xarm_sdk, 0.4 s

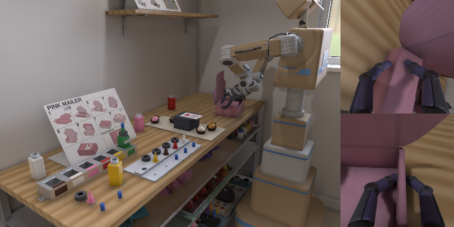R 478 -125 23, 74 13 -66, 18 -98 1, 4, tips 0 -6 145, 0 15 146. L 424 92 84, 66 -14 -74, 49 -66 57, 28, tips 0 24 147, 0 -21 147. Base. Camera -286 1677 578, 56 -77 -31, -81 -58 -1
right.set_servo_cartesian([477.6, -124.5, 23.2, 179.5, -48.4, 10.9])
right.set_gripper_position(26)
right.move_thumb(0.0, -5.6, 145.1)
right.move_index(0.0, 14.8, 146.0)
left.set_servo_cartesian([424.4, 92.1, 84.4, 142.3, -21.5, 52.3])
left.set_gripper_position(189)
left.move_thumb(0.0, 23.9, 146.7)
left.move_index(0.0, -20.8, 146.9)
base.move(0.0, 0.0, 0.0)

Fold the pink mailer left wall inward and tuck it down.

right.set_servo_cartesian([476.7, -122.9, 18.8, 179.7, -49.1, 11.1])
right.set_gripper_position(0)
right.move_thumb(0.0, 4.1, 140.4)
right.move_index(0.0, -5.1, 137.1)
left.set_servo_cartesian([430.1, 88.8, 80.2, 150.5, -31.4, 35.6])
left.set_gripper_position(167)
left.move_thumb(0.0, 20.2, 146.5)
left.move_index(0.0, -20.7, 147.0)
